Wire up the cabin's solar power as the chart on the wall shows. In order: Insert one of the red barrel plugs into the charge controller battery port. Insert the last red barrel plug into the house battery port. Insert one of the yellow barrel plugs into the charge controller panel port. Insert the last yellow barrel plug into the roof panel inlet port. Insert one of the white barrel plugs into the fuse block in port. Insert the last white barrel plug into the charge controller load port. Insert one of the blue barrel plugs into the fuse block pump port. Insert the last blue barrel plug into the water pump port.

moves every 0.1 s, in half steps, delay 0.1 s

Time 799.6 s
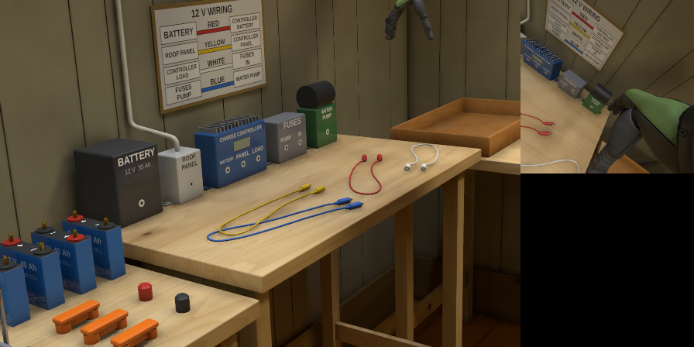C516 R595557763500600500417500556096t515488623i521606624m504606625r487607622e652445749

hold
R500504500
R500512500e500512500
R499526498e503528501
R499540498e500540500
R498548501e493544500
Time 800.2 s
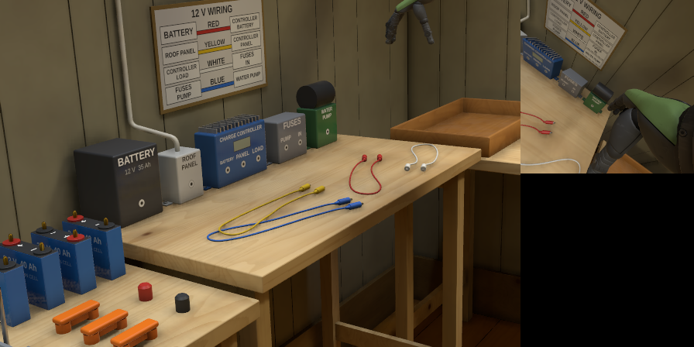C516 R596562763500600500417500556096t515488623i521606624m504606625r487607622e652450749

R498558501e484548499
R499556498e487548499
R499552498e494546499
R500546500e500544500
R500546500e500544500
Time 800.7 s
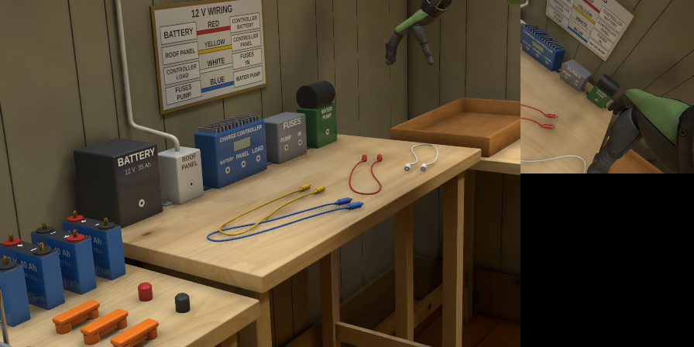C516 R596576763501600500417501556096t515488623i521606624m504606625r487607622e650463749

R500544500e500544500
R500546500e500544500
R497548499e497546499
R499548498e496544501
R500546500e500544500
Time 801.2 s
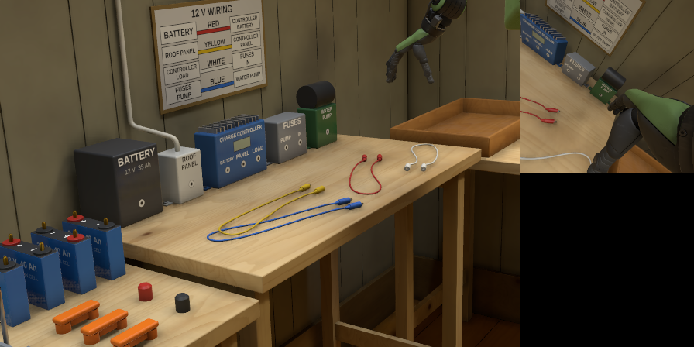C516 R595587763501600500417501556096t515488623i521606624m504606625r487607622e650473749

R500542500e506544501
R500534500e513542501
R500522500e510528500
Re503510501
hold
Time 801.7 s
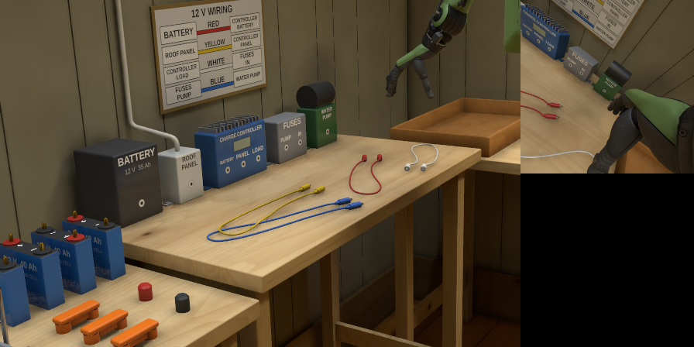C516 R595596763500600500417500556096t515488623i521606624m504606625r487607622e652484749

hold
hold
hold
Rm500498500
Ri498500500m500481499r500489501
Ri496500500m500456485r500458494
